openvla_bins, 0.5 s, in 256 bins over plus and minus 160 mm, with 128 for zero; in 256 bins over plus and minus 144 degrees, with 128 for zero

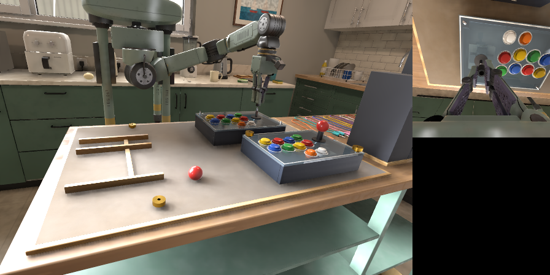R 199 -147 836, -8 93 37, -88 11 -46, 13. Base. Camera 305, 8 -92 -38

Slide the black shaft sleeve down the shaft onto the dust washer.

127 150 136 128 128 128 16 128 128 128
